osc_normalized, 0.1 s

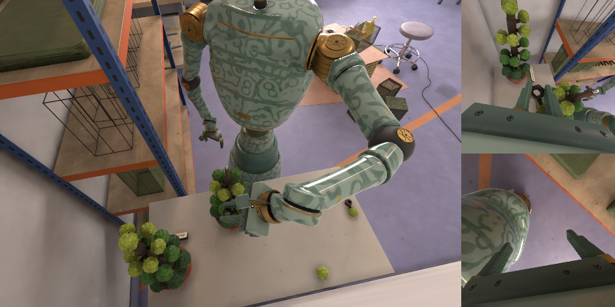R 27 -285 500, 0 1 -100, -1 -100 -1, 110. L 570 172 1150, 22 -71 -67, -95 -32 3, 24. Base. Camera 726 303 1715, -46 -31 -83, -49 87 -5

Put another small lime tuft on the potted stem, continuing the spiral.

[0.000, 0.000, 0.000, 0.000, 0.000, 0.000, -1.00, -0.103, -0.010, 0.040, 0.007, -0.002, -0.029, 0.70, 0.000, 0.000, 0.000]
